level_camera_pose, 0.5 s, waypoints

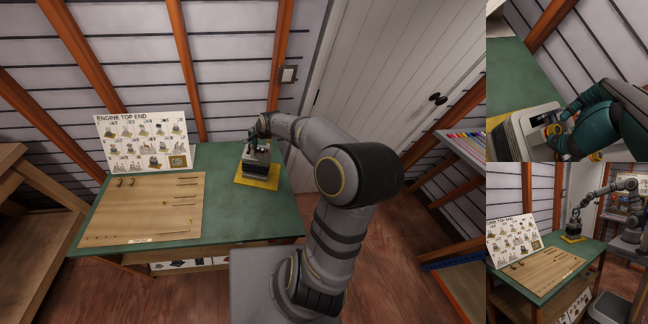R 41 509 530, 0 100 0, -29 0 96, 12, tips 13 22 104, 13 57 106, 5 36 62. Base. Camera 746, 0 76 65, 100 0 0
R510627383500600500471500596012t500500500i500500500m500500500 B500500500

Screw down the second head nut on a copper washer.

R510629382499600500471500596011t500502500i500498500
